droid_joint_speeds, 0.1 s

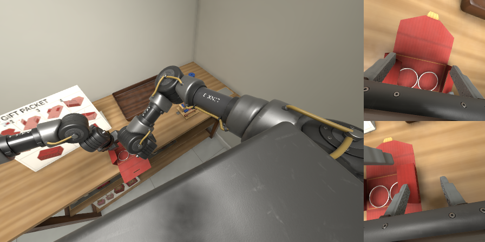R joints 79 -12 -120 100 -77 -51 20, 468 39 71, 61 9 -79, 15 -99 0, 60. L joints 78 29 -106 110 -61 -36 -5, 513 159 79, 36 -10 -93, 15 -98 16, 107. Torso joints 811. Base. Camera 114 -31 695, 50 -24 -83, -44 -90 0

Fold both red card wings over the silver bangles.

[-0.05, -0.06, -0.01, -0.16, 0.09, 0.00, -0.12, 0.45, 0.13, -0.48, -0.26, -0.30, -0.34, 0.10, 0.39, 0.03, -0.005, 0.000, 0.000, 0.00]
